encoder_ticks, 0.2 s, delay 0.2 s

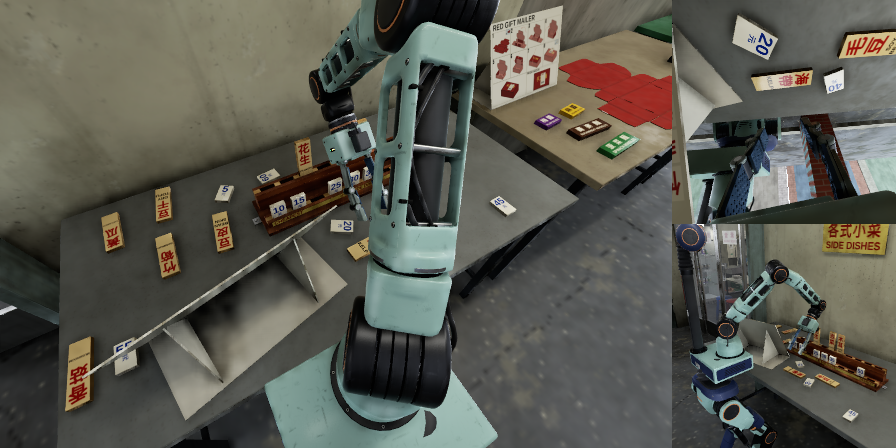R joints 38 39 25 97 -26 90 -14, 331 -184 950, -67 -4 -74, 17 -98 -11, 59. Torso joints 331. Base. Camera -15 99 1460, 53 -29 -80, -48 -88 0
2481,2493,2335,3154,1757,3074,1887,59,331,0,0,2048

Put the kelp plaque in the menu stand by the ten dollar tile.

2570,2546,2248,3103,1964,3085,2084,59,331,0,0,2048
